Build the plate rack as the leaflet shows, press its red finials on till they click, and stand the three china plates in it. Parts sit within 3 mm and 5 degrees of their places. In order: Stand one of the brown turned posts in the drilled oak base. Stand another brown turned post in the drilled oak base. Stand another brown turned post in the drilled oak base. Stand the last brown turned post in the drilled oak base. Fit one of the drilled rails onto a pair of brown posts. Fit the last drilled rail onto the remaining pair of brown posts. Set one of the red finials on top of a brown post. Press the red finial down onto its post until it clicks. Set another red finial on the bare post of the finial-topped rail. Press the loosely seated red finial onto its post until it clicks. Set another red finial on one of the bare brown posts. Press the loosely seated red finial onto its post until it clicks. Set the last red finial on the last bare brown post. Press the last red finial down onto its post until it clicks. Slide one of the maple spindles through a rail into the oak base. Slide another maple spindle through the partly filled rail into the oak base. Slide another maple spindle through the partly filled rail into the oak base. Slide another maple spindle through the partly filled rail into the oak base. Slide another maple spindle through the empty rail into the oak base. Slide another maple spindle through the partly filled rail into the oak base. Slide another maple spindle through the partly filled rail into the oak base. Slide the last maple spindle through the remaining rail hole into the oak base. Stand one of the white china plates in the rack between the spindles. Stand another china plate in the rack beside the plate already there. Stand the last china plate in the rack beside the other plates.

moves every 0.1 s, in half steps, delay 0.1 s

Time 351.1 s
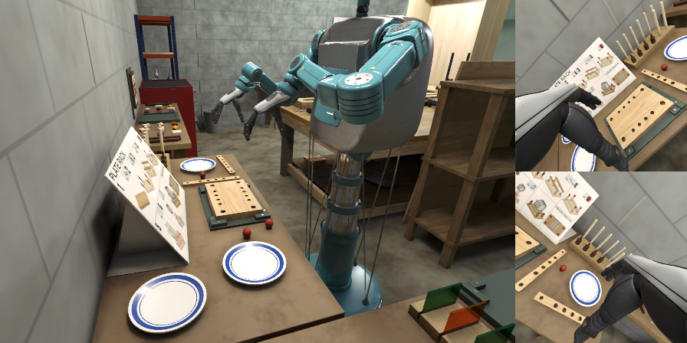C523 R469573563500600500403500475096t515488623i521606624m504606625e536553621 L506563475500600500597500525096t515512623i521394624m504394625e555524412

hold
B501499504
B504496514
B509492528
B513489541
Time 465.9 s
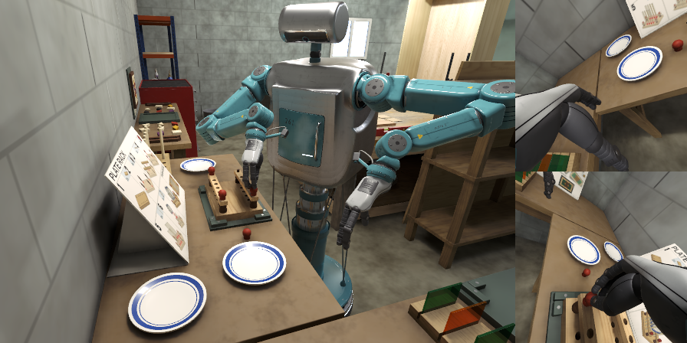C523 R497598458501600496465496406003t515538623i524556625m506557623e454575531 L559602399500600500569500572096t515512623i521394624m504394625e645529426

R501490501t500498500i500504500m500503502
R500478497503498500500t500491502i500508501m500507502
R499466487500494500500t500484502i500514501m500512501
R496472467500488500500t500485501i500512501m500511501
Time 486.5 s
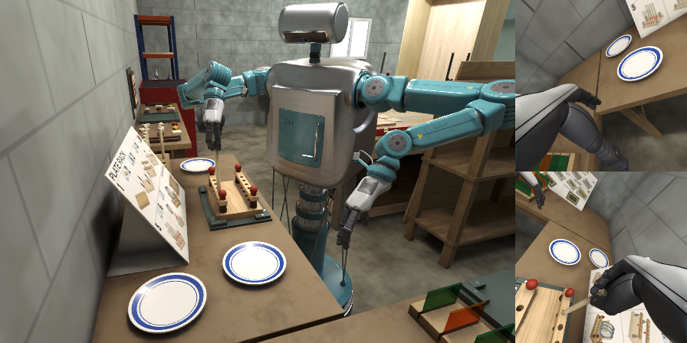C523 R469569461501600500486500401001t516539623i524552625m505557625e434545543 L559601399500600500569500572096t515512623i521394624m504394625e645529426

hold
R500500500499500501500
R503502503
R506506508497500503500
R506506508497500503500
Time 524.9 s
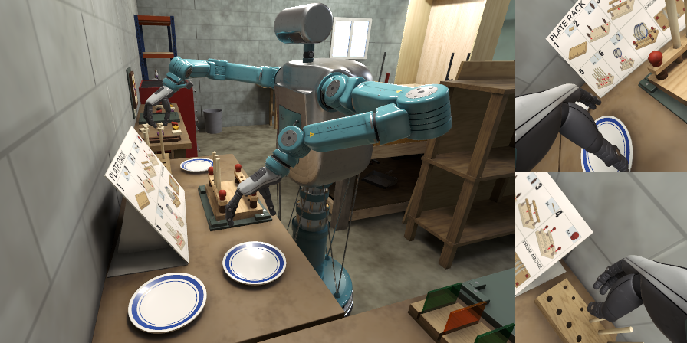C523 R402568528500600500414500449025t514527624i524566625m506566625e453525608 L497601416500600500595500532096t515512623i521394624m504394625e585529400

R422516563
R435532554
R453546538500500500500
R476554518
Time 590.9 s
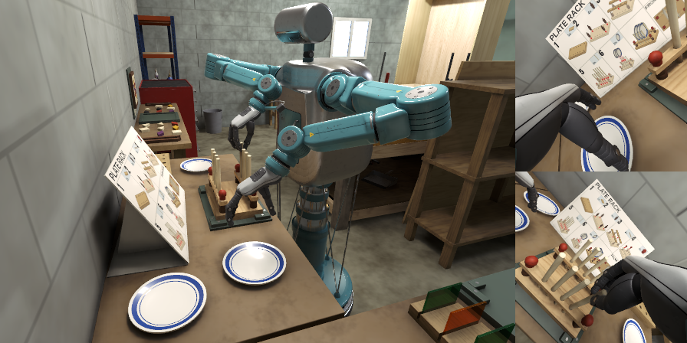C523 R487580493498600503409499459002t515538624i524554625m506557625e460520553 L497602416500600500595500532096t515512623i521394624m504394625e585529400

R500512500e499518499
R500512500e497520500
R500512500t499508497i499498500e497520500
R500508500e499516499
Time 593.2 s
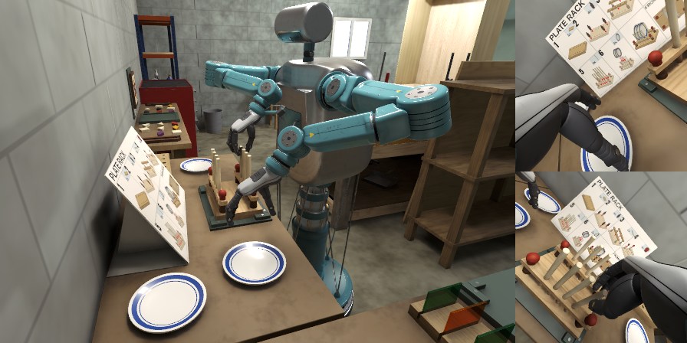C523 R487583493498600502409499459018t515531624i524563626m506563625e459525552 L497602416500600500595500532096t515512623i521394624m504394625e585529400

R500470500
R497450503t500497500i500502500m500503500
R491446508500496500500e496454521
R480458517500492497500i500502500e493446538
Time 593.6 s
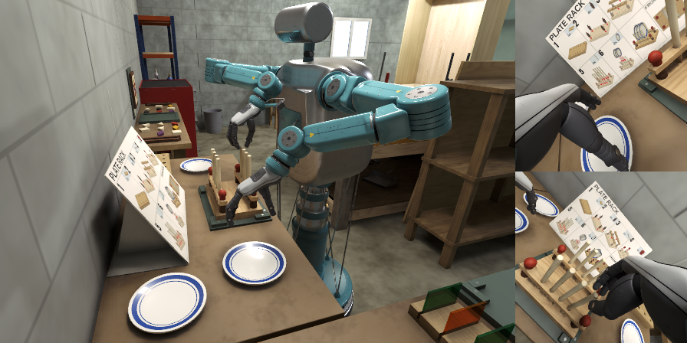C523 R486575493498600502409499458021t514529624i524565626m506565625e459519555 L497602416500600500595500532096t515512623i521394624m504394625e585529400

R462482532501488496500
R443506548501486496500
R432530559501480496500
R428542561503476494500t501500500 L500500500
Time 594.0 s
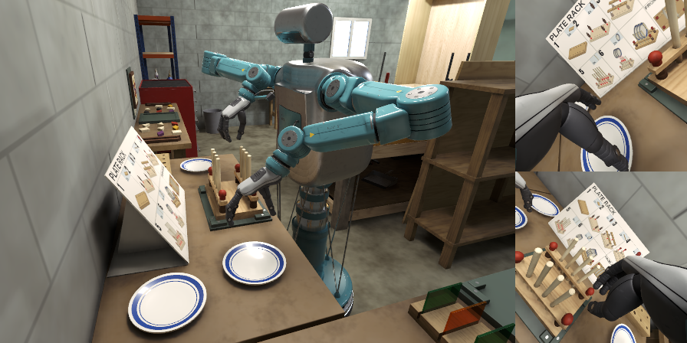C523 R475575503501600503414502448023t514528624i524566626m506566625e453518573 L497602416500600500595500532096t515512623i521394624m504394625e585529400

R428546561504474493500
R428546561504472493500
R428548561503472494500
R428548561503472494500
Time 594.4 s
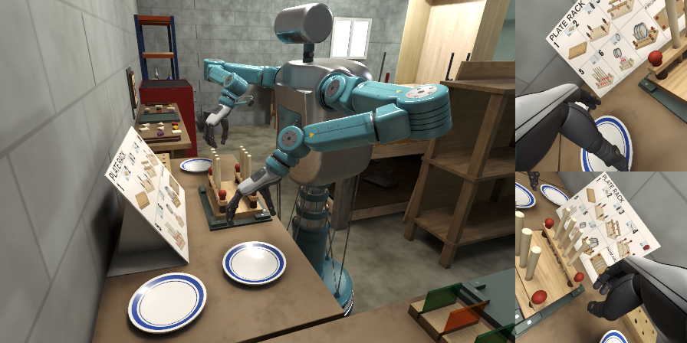C523 R459585516505600506427508432023t515528624i524566626m506566625e451526599 L497602416500600500595500532096t515512623i521394624m504394625e585529400

R429548562506470494500
R428546561506470494500
R428546561506472494500
R429548559506472497500
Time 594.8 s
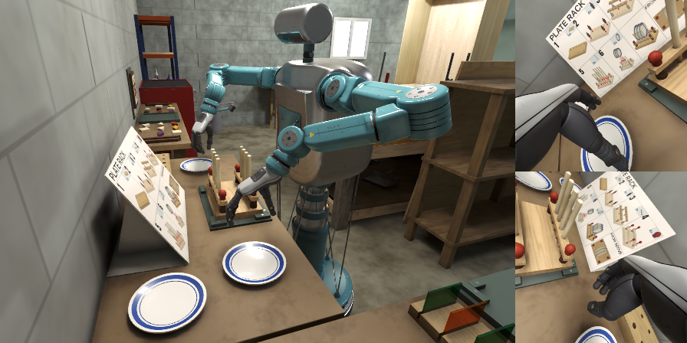C523 R444595530508599512444514419023t515528624i524566626m506566625e456531616 L497602416500600500595500532096t515512623i521394624m504394625e585529400

R429550559506474497500
R435554556506476497500
R442562549506478497500
R453564538504482499500e500520497
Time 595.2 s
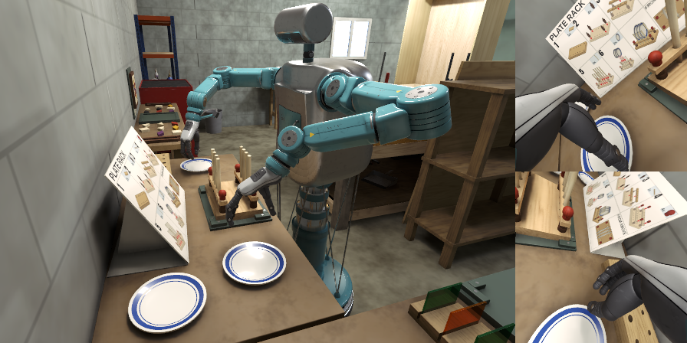C523 R430607542508598517460519410023t515528624i524566626m506566625e458536621 L497602416500600500595500532096t515512623i521394624m504394625e585529400

R472556523503488500500
R490542510501492501500
R500524503
R500506500500500500500
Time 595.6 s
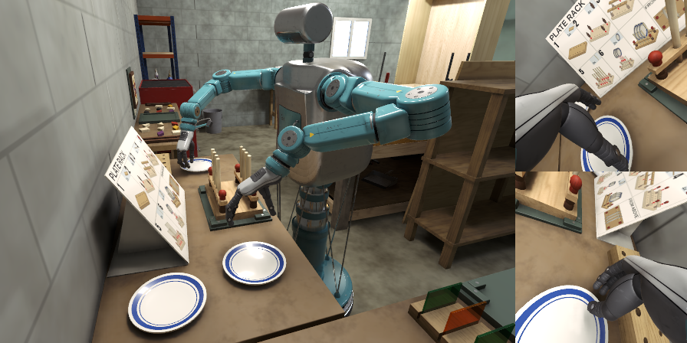C523 R426617545507598518466520408023t515528624i524566626m506566625e458539620 L497602416500600500595500532096t515512623i521394624m504394625e585529400

hold
hold
R500502500
R500506500
R500510500
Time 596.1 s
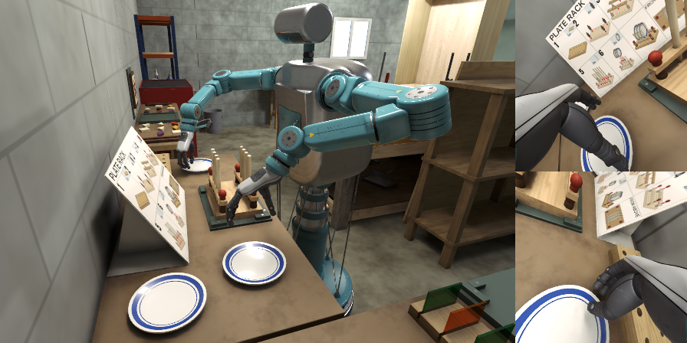C523 R426617545507598518465520408023t515528624i524566626m506566625e458540620 L497602416500600500595500532096t515512623i521394624m504394625e585529400

R500512500
R500512500
R500510500
R500510500
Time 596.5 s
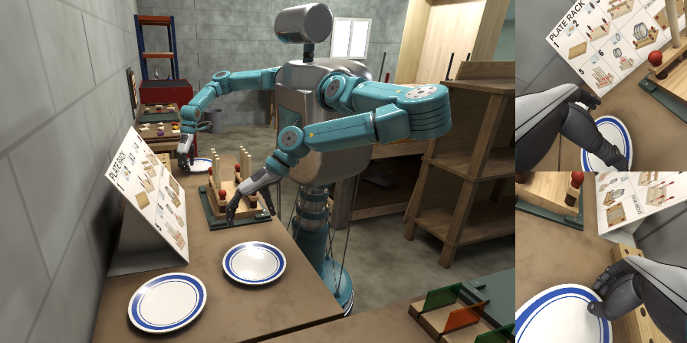C523 R426619545507598519465520408023t515528624i524566626m506566625e458541619 L497602416500600500595500532096t515512623i521394624m504394625e585529400

R500512500
R500512500
R500512500
R500512500
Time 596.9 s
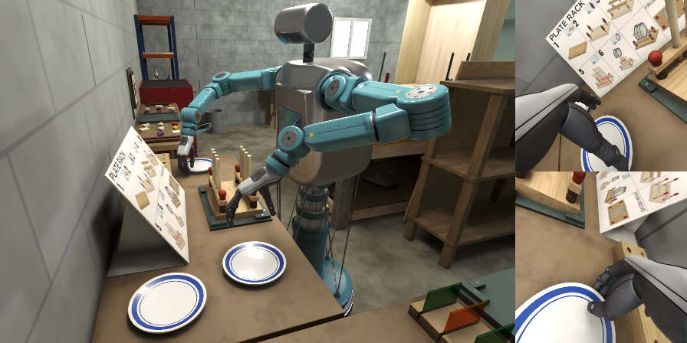C523 R426622545507598518465520408023t515528624i524566626m506566625e458542619 L497602416500600500595500532096t515512623i521394624m504394625e585529400

R500512500
R500510500
R500510500
R500500500
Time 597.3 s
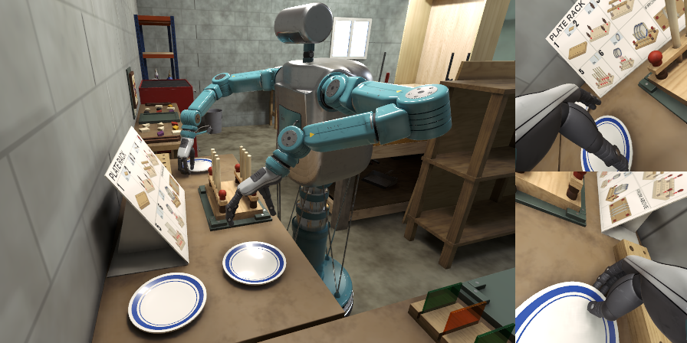C523 R426623545507598518465519408022t515528624i524564625m506566625e458543618 L497602416500600500595500532096t515512623i521394624m504394625e585529400

hold
Ri500502500
hold
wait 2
R501500504
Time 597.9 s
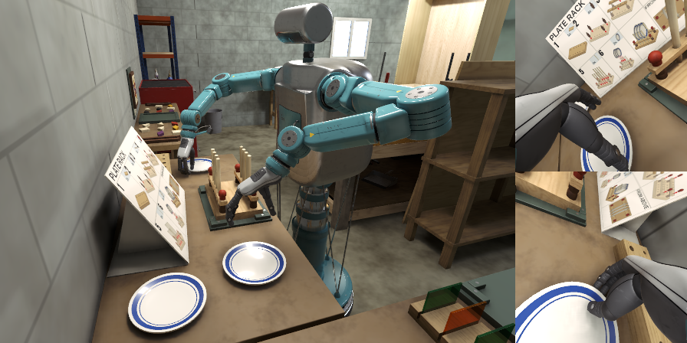C523 R426623545507598518465520408023t515528624i524566625m506566625e458543618 L497602416500600500595500532096t515512623i521394624m504394625e585529400

R503500508
R504502510
R503504508t500502500i500498500m500498500
R501506504i500499500m500499500
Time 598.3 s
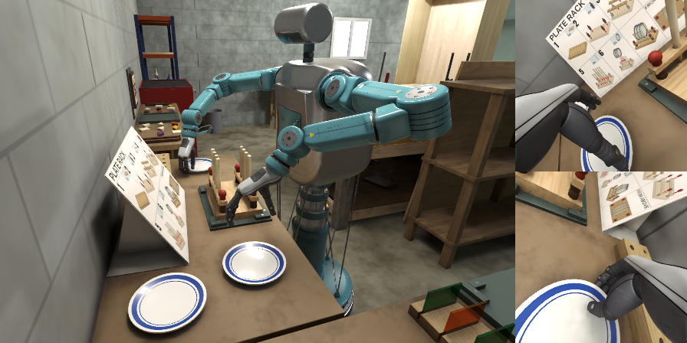C523 R427623546507598518465519408023t515528624i524566625m506566625e459543620 L497602416500600500595500532096t515512623i521394624m504394625e585529400

R500506500t500507498i500497499m500496498
R499506499t501512497i499495499m500494498
R499506499t501516495i499493498m500492497
Rm500494498
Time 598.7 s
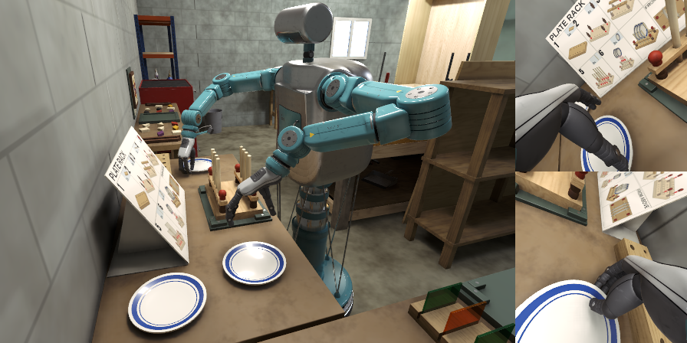C523 R427624546507598518465520408013t516534623i523562624m506563624e458543619 L497602416500600500595500532096t515512623i521394624m504394625e585529400

Rt501511496i499496499m500495498
Rt501511496
Rt501512496
Rt501512496i500495499m500494498
R499504499
R500498500
R501492501
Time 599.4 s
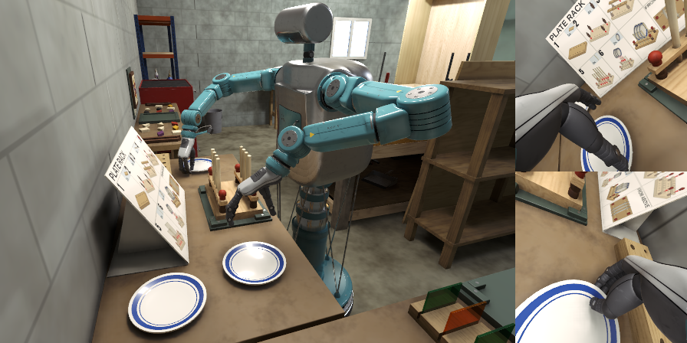C523 R427624546507598519465520408011t516537622i524562625m507563625e458543619 L497602416500600500595500532096t515512623i521394624m504394625e585529400

R501482504t501513496i499492498m499491497
R503476506
R501472507
R501470510i499492497m500491496
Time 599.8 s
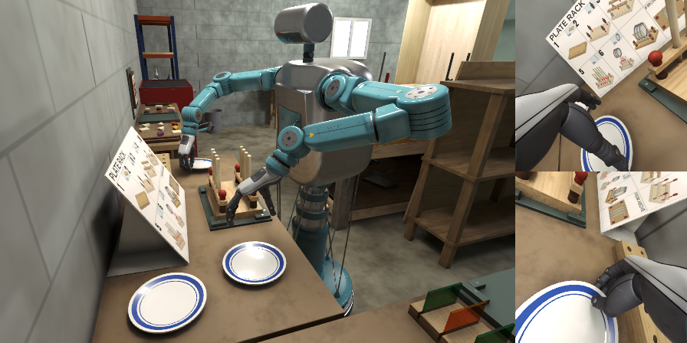C523 R427619547507598519465520408005t515540621i524560624m506560624e459541621 L497602416500600500595500532096t515512623i521394624m504394625e585529400

R506466514
R507460518t501509497
R508452523t501510497
R511448528i499495499m499494498
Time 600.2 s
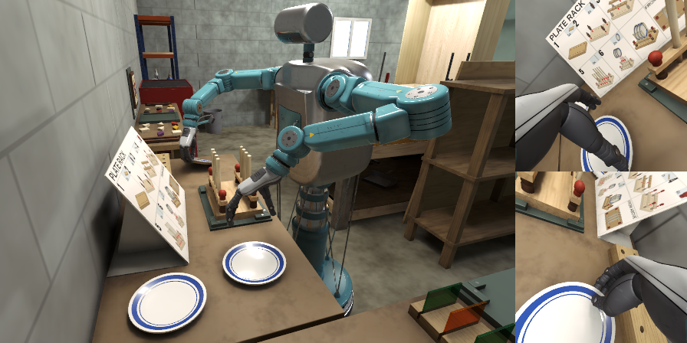C523 R429610551507598519465520408002t516541622i523557623m507558623e462537627 L497602416500600500595500532096t515512623i521394624m504394625e585529400

R514444537
R514444542t502510496i499494498m499494498e527474538
R510444527t502511496i499493498m500494498e521472530
R504444510i499494498
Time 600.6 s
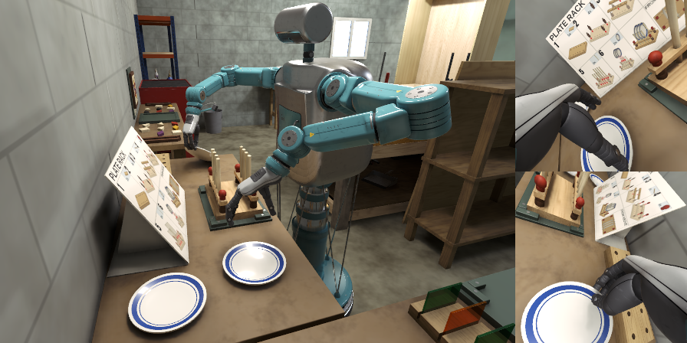C523 R431598558507598518465519408000t516542622i523556624m506556623e467532635 L497602416500600500595500532096t515512623i521394624m504394625e585529400

R500438500500496500500
R500430497496494501500t501513495i499494498m499495498
R503418494493492501500
R507410490492490503500t501515494
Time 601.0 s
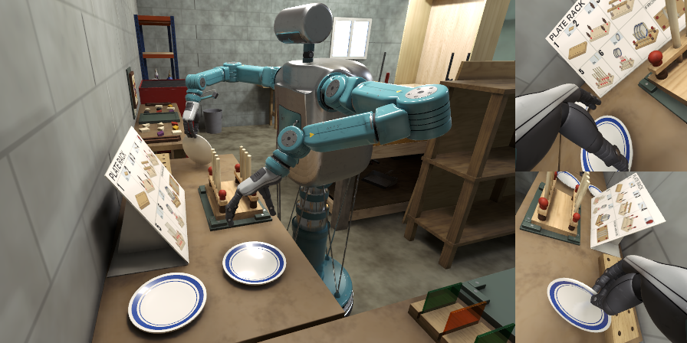C523 R432583558505599516469516406000t516541623i523555624m506555623e469528637 L497602416500600500595500532096t515512623i521394624m504394625e585529400

R514412477489488503500
R521416465489488503500e499472496
R527424453489486503500
R533432445486486503500
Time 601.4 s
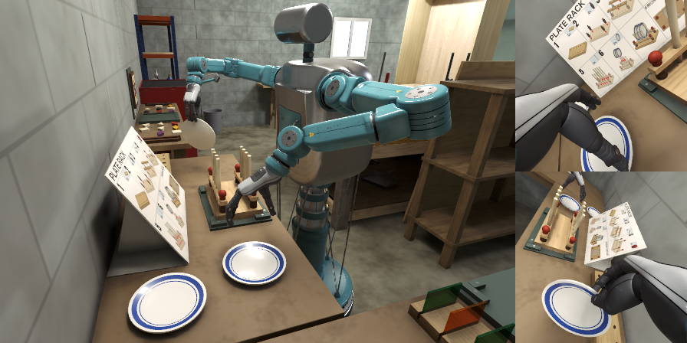C523 R436565551501600507477507403000t516541623i523556624m506555623e468523635 L497602416500600500595500532096t515512623i521394624m504394625e585529400

R537440438484486501500
R538446434484484501500
R540452432484484501500
R541456431483484503500e480482466
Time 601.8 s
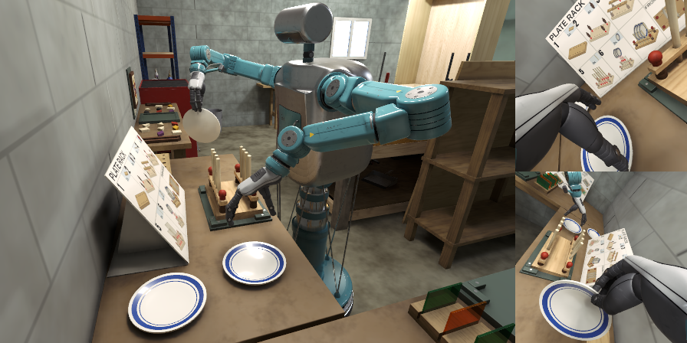C523 R444553536499600496489496401000t516541623i523556624m506555623e464520630 L497602416500600500595500532096t515512623i521394624m504394625e585529400

R543462427482484501500e482482465
R544466425483484500500
R544468425483484500500
R543472424482482499500
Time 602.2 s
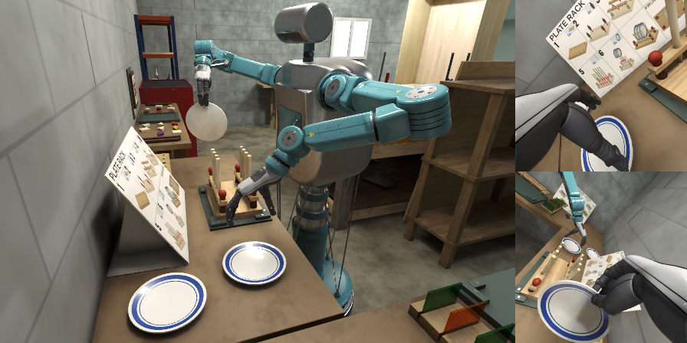C523 R453546520500599484501484401000t516541623i523556624m506555623e460517621 L497602416500600500595500532096t515512623i521394624m504394625e585529400

R543474424482482499500
R543474424482484499500e480492446
R543474424483486497500e483490446
R543474424483486497500e485492442
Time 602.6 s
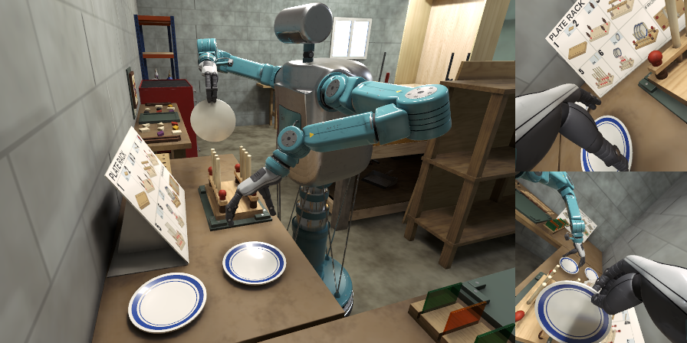C523 R463540502504596471513471405000t516541623i524556624m506556624e455515609 L497602416500600500595500532096t515512623i521394624m504394625e585529400

R543474424484486499500
R543474424486486497500
R544476422486486497500
R544482422486488497500
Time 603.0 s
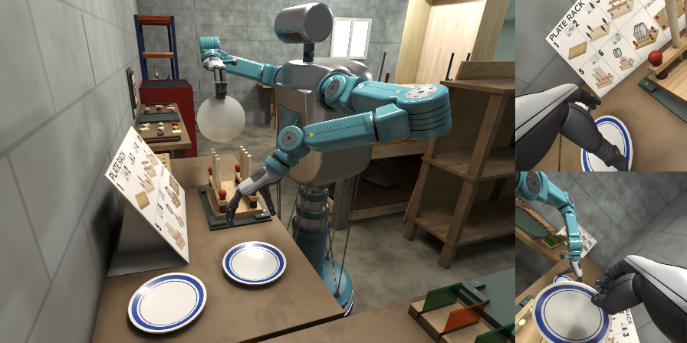C523 R472535485509592462522461410000t516542622i524556624m506556624e452515594 L497602416500600500595500532096t515512623i521394624m504394625e585529400

R541496428489490497500e497502432
R536510436492492497500e500504441
R523524460493494499500
R510530484494496500500
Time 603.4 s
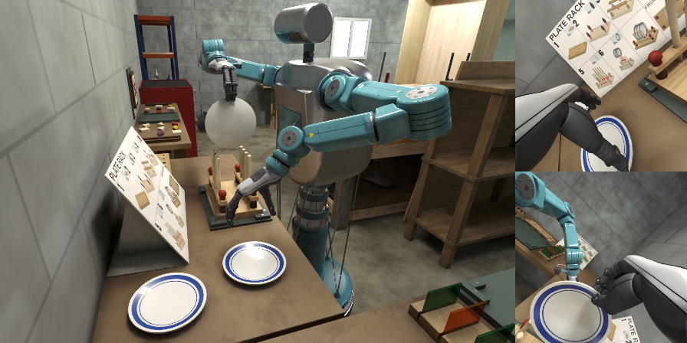C523 R480536472514589457527455415000t516542622i524556624m506556624e452517582 L497602416500600500595500532096t515512623i521394624m504394625e585529400

R503520497
R500506500499500499500
hold
hold
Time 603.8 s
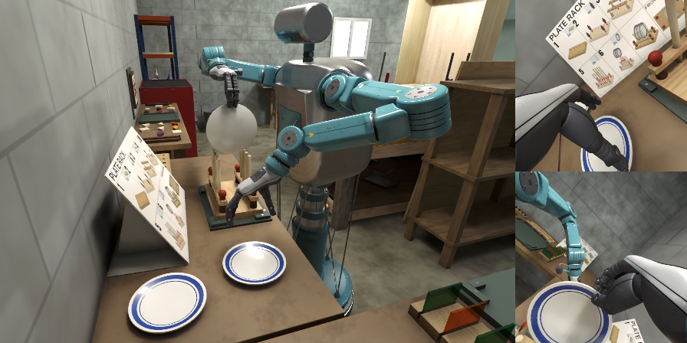C523 R480539471514589456527454416000t516542622i524556624m506556624e452519582 L497602416500600500595500532096t515512623i521394624m504394625e585529400

R496514501493496499500
R494532503489492497500
R494546506487494496500t500514494i498493497m500495498
R496552507487498496500
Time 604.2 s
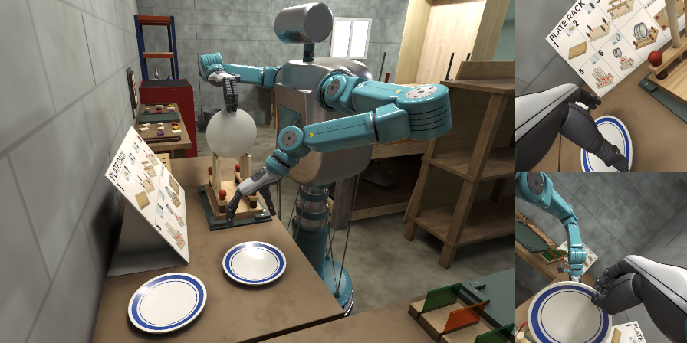C523 R479545471518585451529448420000t515542622i523556624m506556624e450528583 L497602416500600500595500532096t515512623i521394624m504394625e585529400

R499556507486500494500e499556521
R499556507486500494500e501556521
R497554506492500497500
R500554503496500499500
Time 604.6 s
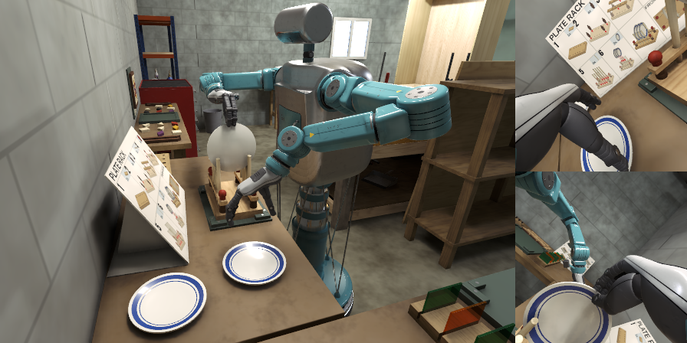C523 R479557472520580444528440425000t515542622i523556624m506556624e451540587 L497602416500600500595500532096t515512623i521394624m504394625e585529400

R501554501497500500500
R500554500
R499548499
R501538499
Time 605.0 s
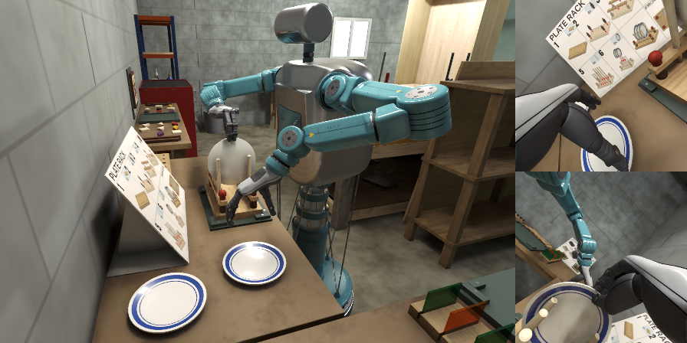C523 R479569472520579443528439426000t515542622i523556624m506556624e452549588 L497602416500600500595500532096t515512623i521394624m504394625e585529400

R501522499
R500510500
hold
R500502500t501510496i499495498m500495498
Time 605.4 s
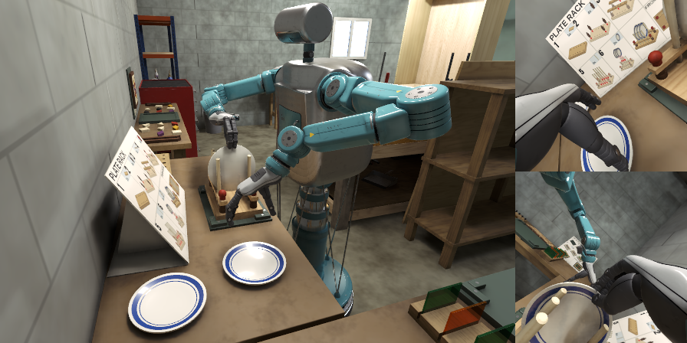C523 R479572472520579443528439426000t515542622i523556624m506556625e453551588 L497602416500600500595500532096t515512623i521394624m504394625e585529400

Rt500503499i500498500m500498500
Rt500499500i500501500m500501500
Rt500498500i500501500
Rt500498500i500502499m500502499
Rt500498500i500502500m500502500
Rt500497500i500502500m500503500
Rt500497500
R500498500t500497500
R499492501
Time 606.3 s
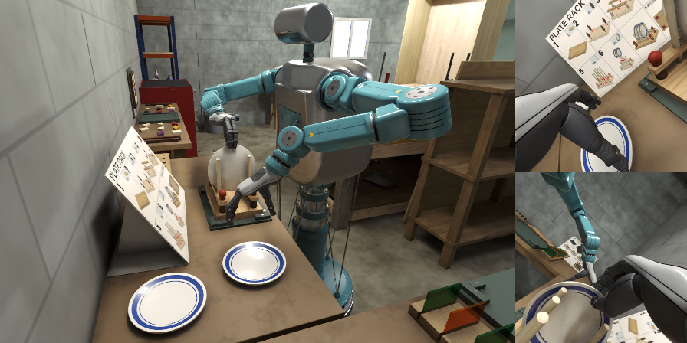C523 R479572472520579443528439426008t515537622i523560624m506561625e453551588 L497602416500600500595500532096t515512623i521394624m504394625e585529400

R499482501
R499474504t500498501e494476503
R499470504t500497502i501501501m500501501
R500478503t501496502i501502501
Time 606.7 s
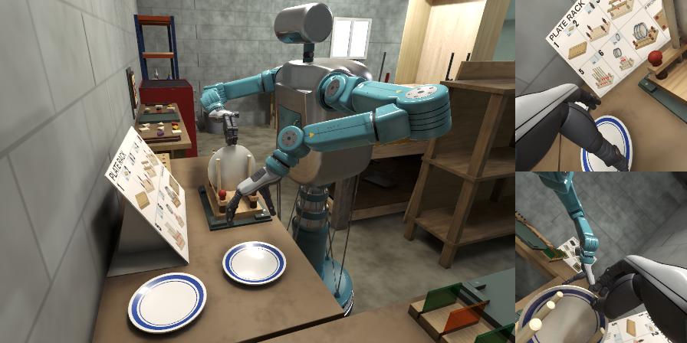C523 R479568473520579443528439426011t514535623i523560624m506561625e452547589 L497602416500600500595500532096t515512623i521394624m504394625e585529400

hold
Ri500502500m500501500
Rt500499500
R500498500 L500496500
R500488500 L500482500
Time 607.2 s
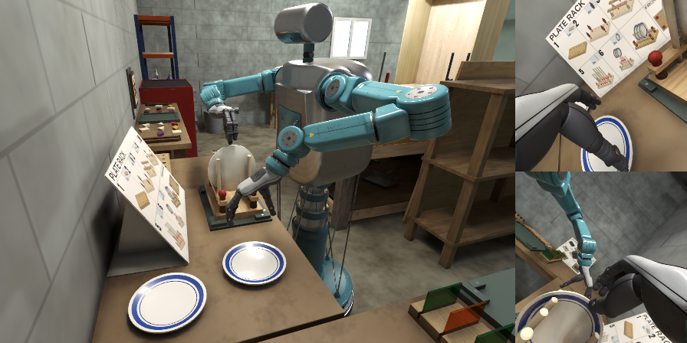C523 R479566473520579443528439426016t515531624i524563625m506563625e452546589 L497602416500600500595500532096t515512623i521394624m504394625e585529400

R500476500 L500464500
R500468500 L500444500
R500470500 L500430500
R500482500 L500434500
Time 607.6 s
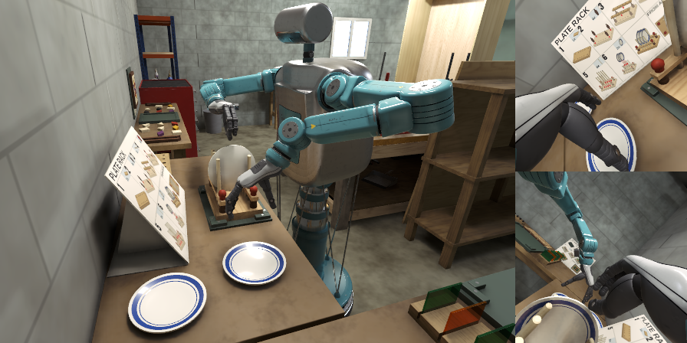C523 R479561473520579443528439426017t515531624i524563625m506563625e451543588 L497592416500600500595500532096t515512623i521394624m504394625e587524402

L500446500
L500470500
L500490500
hold
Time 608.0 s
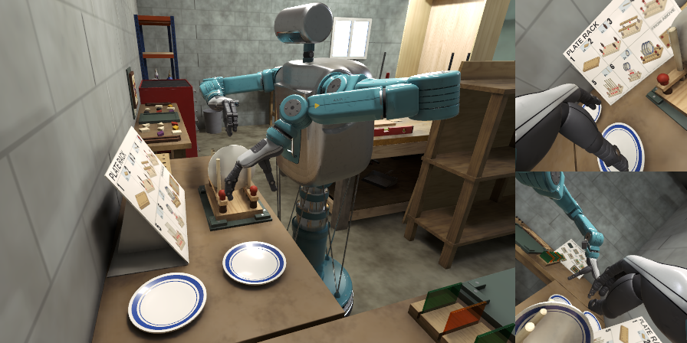C523 R479559473520579443528439426017t515531624i524563625m506563625e451543588 L497583416500600500595500532096t515512623i521394624m504394625e589521402

hold
B500503501
B502511505
B503522511
B505534517
